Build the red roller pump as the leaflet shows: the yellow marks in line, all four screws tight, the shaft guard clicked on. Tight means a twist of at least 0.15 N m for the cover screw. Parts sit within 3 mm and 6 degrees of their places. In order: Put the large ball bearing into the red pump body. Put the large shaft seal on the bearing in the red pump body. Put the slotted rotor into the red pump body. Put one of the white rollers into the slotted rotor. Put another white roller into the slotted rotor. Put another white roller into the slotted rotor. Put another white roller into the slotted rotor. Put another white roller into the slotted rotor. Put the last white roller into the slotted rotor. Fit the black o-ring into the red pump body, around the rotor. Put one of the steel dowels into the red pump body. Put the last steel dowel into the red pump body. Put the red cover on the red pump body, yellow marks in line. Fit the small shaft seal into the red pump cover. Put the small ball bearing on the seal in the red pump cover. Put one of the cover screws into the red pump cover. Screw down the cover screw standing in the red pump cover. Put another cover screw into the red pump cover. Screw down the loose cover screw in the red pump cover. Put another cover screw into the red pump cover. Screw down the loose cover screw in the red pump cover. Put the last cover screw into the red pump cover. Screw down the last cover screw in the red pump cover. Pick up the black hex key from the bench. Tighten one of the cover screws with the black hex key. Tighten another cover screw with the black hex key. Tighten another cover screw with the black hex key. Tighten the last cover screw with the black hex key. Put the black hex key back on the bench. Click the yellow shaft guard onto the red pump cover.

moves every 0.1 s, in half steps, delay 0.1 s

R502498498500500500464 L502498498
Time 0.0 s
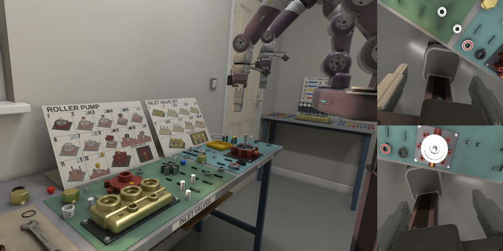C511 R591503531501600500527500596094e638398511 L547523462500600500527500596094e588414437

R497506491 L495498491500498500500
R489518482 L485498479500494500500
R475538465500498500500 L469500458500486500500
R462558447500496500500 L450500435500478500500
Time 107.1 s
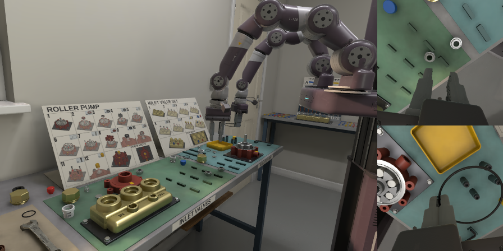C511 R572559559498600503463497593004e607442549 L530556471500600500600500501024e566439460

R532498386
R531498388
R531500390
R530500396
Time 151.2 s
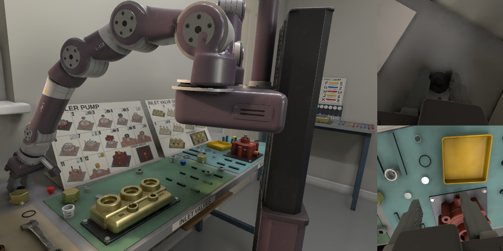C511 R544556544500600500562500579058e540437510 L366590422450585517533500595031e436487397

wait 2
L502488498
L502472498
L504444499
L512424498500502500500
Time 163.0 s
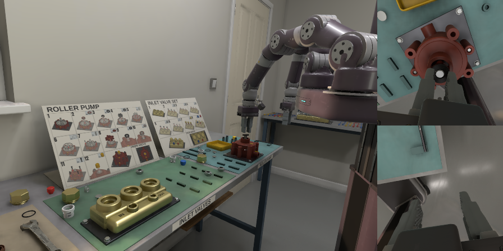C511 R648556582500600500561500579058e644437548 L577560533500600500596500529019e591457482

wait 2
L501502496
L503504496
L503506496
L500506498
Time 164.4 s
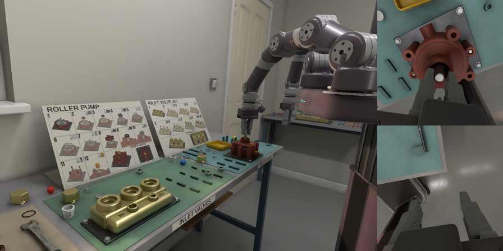C511 R648556582500600500561500579058e644437548 L577563533500600500596500529019e591459482

L501484496500498500500
L493472493500496500500
L469470481500490500500
L441478464500482500500
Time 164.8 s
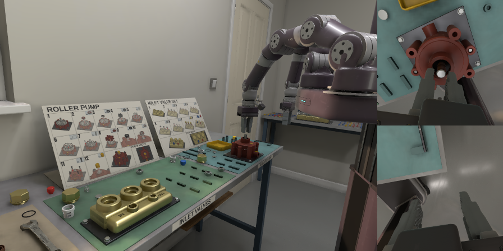C511 R648556582500600500561500579058e644437548 L577560532500600500595500530019e591457481

L419484454500478500500
L409490450500478500500
L409494448500480500500
L417494451500480502500
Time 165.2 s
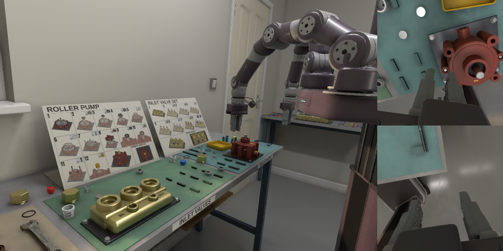C511 R648556582500600500561500579058e644437548 L559557523501600501589499545019e582452476

L439494463498484502500
L462496475498490502500
L482498487
hold
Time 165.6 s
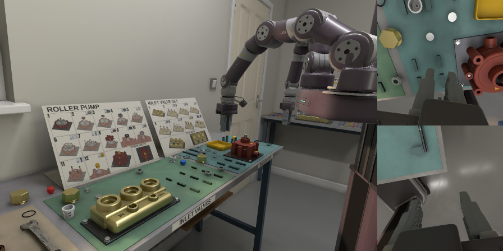C511 R648556582500600500561500579058e645437548 L547556517500600500585500553019e574452472

hold
hold
B502497500
B507488500
L500498500 B514475500
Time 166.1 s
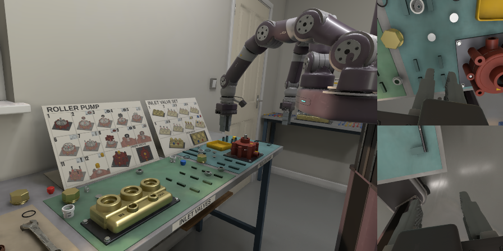C511 R648556582500600500561500579058e644437548 L547556517500600500585500553019e574452472

B520462500
B525453500
B528447500
B529447499
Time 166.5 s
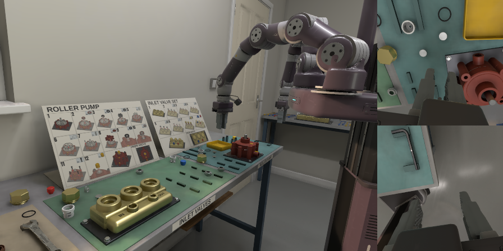C511 R645555598499600500561500579058e641437564 L544556532500600500585500553019e570452488

B527450499
B523458500
B517468500
B510482500
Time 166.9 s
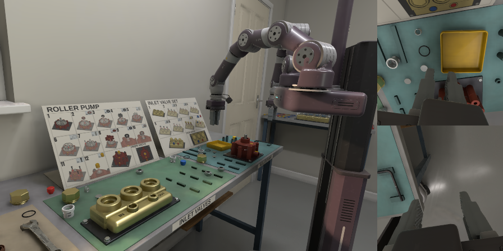C511 R639556622500600500562500579058e636437587 L538557557500600499585500553019e565452511

hold
hold
hold
hold
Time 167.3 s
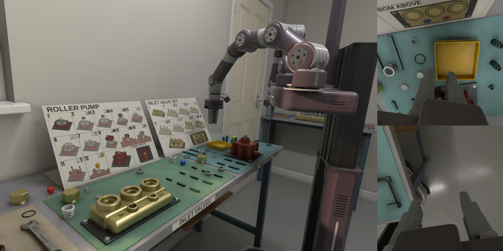C511 R639556626500600500562500579058e635437591 L537556561500600500585500553019e564451516

hold
hold
hold
hold
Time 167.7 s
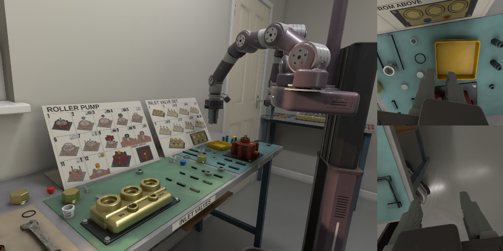C511 R639556626500600500562500579058e635437592 L537556561500600499585500553019e564452516

hold
hold
R486500502502500500488
R465504504502500498500
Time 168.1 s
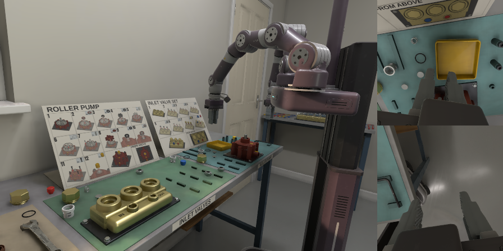C511 R639556626500600500562500579058e635437592 L537556561500600500585500553019e564452516

R436508507506502499500
R411510509508502499500
R395512511510502502500
R389512512511502506500
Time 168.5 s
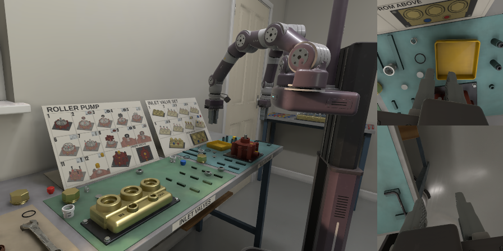C511 R627557628501600504562496578046e627438593 L537556561500600500585500553019e564452516

R389514512511502508500
R388512514510502510500
R387512511509502510500
R387512511509504510500
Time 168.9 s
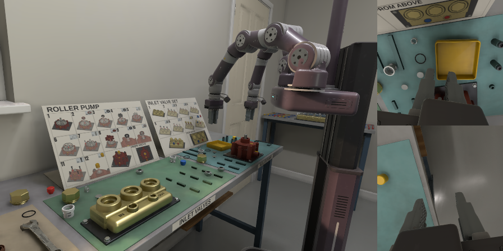C511 R604561631498599511564493577046e614442593 L537556561500600500585500553019e564452516

R387512511508502512500
R387512511508502512500
R387512511506502511500
R386512513506502511500
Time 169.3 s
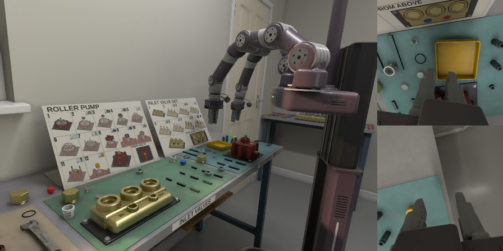C511 R580564635493598517566492575046e602447593 L537556561500600500585500553019e564452516

R387512511508502513500
R387510511508502513500
R387510511506500513500
R387510511504500513500
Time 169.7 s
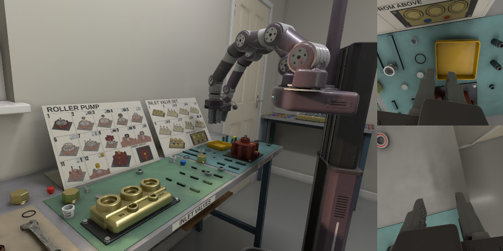C511 R560567638487597521567493574046e590455593 L537556561500600500585500553019e564452516

R387512509504500515500
R389512512506500515500
R393514510506500513500
R403516510504500513500
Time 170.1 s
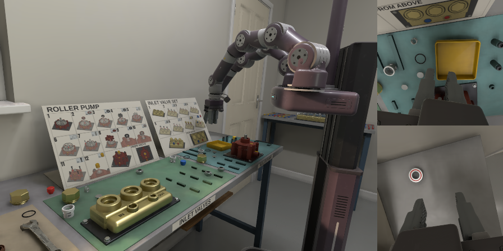C511 R533570641479595524568497573046e580466592 L537556561500600500585500553019e564452516

R436522505e478566496 Le500502502
R469526501
R492518499501500504500
hold
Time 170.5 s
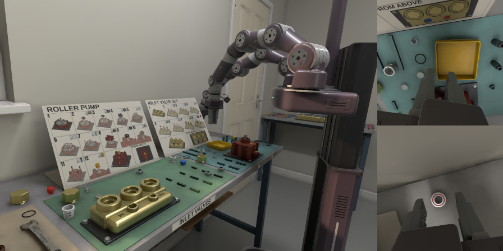C511 R519576643475593525568499573046e575478592 L537556561500600500585500553019e564452516

hold
hold
R498510498
R497526495500498500500
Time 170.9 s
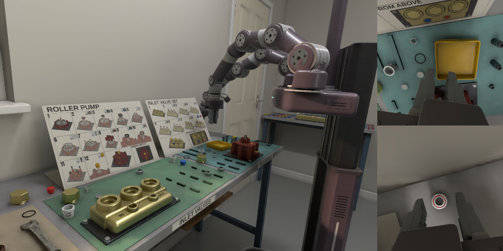C511 R519576643473593526568500573046e575479592 L537556561500600500585500553019e564452516

R495546493500494500500
R495554491500494500500
R497548491
R499532494
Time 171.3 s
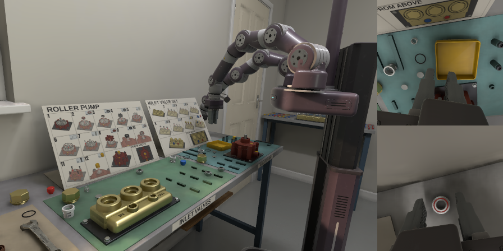C511 R518584643473593525567500575046e574488592 L537556561500600500585500553019e564452516

R501514496
hold
R502496498
hold
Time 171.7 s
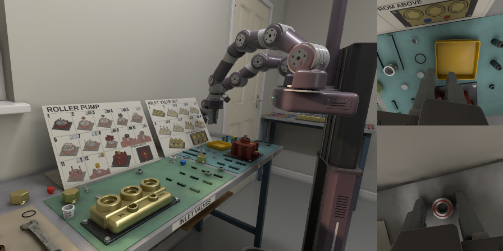C511 R517590642473593525566500575046e574493592 L537556561500600500585500553019e564452516

R502498498502498500460
R502498498502498500460
R502496498500500500460
R501496496500500500490
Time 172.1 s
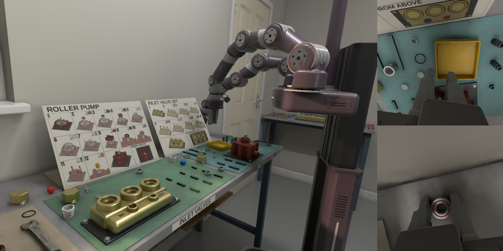C511 R517590642472593525565499576031e574493592 L537556561500600500585500553019e564452516

R501496496500500500490
R503496496500500500490
R502496498
hold
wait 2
